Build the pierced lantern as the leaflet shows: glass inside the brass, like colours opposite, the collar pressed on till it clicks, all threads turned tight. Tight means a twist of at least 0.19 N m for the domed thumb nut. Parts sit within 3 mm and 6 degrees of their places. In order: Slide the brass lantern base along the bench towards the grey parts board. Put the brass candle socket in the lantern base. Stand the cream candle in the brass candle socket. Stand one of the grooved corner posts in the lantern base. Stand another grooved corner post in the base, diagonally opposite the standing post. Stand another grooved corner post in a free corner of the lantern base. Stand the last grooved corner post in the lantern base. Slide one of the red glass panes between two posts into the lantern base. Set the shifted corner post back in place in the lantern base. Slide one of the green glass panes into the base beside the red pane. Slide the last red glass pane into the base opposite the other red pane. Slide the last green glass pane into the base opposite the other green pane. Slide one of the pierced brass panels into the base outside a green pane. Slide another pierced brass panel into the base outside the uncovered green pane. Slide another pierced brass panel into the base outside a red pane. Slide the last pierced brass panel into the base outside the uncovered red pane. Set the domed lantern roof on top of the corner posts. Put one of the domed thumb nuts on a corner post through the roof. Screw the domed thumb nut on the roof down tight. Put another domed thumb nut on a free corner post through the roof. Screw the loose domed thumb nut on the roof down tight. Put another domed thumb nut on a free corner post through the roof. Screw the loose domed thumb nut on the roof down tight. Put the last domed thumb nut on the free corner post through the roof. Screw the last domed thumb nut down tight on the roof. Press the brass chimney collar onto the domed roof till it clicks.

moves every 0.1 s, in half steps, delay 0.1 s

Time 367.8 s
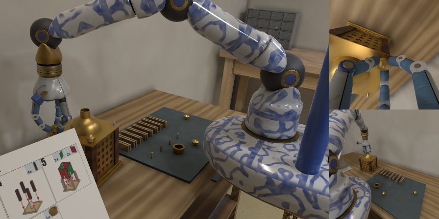C523 R428596430500600500422500562018t500482646i514509646m486509646e506510436

R502496499501574502500
R502496499500576503500
R502496499498576501500
R500496497500576500500
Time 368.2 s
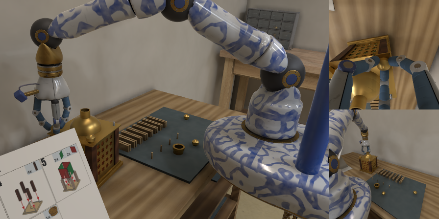C523 R428596430499600500466500594018t500482646i514509646m486509646e506509433

R500496497500574500500
R500496497500574503500m519484485
R499496498500576503500
R499496498500570500500
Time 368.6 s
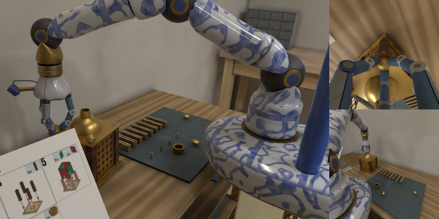C523 R428596430499600500514500599018t500482646i514509646m486509646e506510431

R499496498500544500500
R499496498500516500500
hold
R500500500
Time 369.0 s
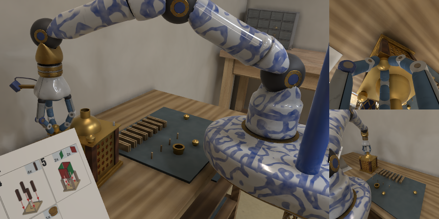C523 R428596430500600500540500592018t500482646i515508646m487509646e506510429

hold
Rm518483486
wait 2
R500498500500516500500
R500496500500534500500
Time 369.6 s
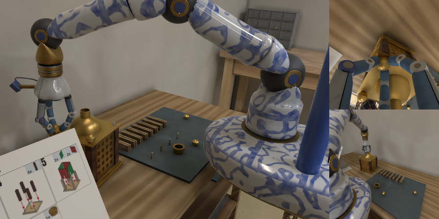C523 R428596430500600500540500592018t500482646i515508646m487509646e506510429

R499496498500540500500
R499494498500538500500i479489487m517482486
R499494498500524500500
hold
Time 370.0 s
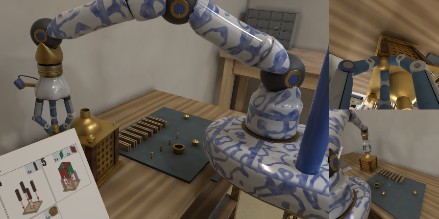C523 R428596430500600500562500579018t500482646i515508646m487509646e506510428

hold
R500494500501516502500
R500494500501532502500i478490487m516480486
R497494500500536500500
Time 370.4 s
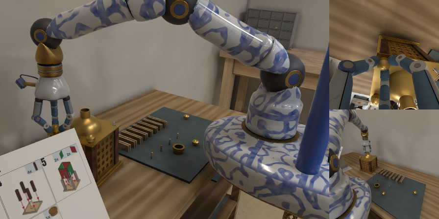C523 R428596430499600500570500571018t500482646i515507646m487509646e506510427

R497494500500534500500
R497494500500522500500
R500494500500510500500
hold
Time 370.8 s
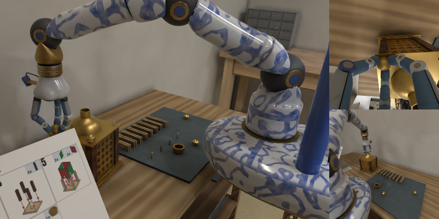C523 R428596430500600500583500556019t500482646i515507646m487510646e506511426

Ri477491487m515478486
R497494500500502500500
R497494500500512500500
R500494500500524500500
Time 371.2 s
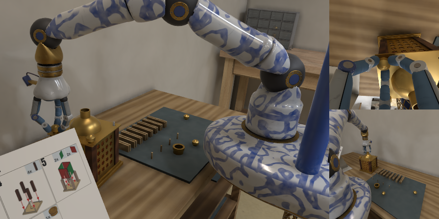C523 R428596430500600500583500555019t500482646i515508646m487510646e506511426

R499494498498530501500i479492488m516477485
R499494498500530503500
R499494498501518502500t501518490i479494488m515475484
hold
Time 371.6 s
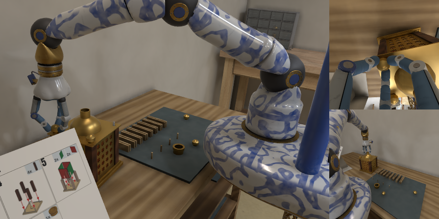C523 R428596430499600500593501537018t500482646i515506646m487511646e506511425

R499494498500502500500
Rt501518491i478496489m514473485
R499494498500504500500
R499494498500512500500
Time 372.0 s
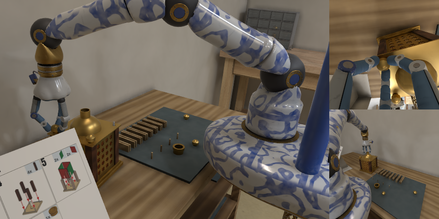C523 R428596430500600500593500536018t500482646i514506646m487511646e506511425

R499494498498520501500
R497494497498516501500
hold
hold
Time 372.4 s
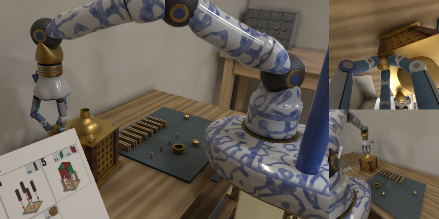C523 R428596430500600499596500527018t500482646i515507646m487511646e506511425

R500500500500500500500t501519490i477496487
Rt501517491i475494486m519483485
Ri475491484m514505496
Rt501515492i477488485m508513502
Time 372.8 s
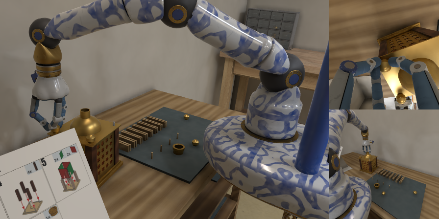C523 R427596430499600499596501527015t500486645i513510646m490488638e506512425

Rt501515492i478487485m509515502
Rt500510495i485491491m505509502
Rt500502499i496498498m502502500
Rt500499500i500501500m500499500
Rt500498500i501501500m498501500
Rt500498499m497502500
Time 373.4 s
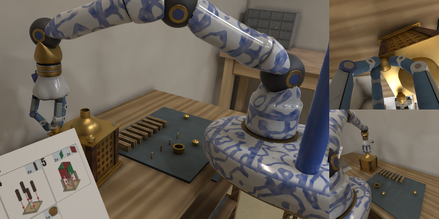C523 R427596430500600499596501526020t500482646i515510646m488487638e506511425

Rt500499499i501501499
Rt500496499i504502499m492508503
Rt500495501i505502500m490516507
Rt500495501m491523508
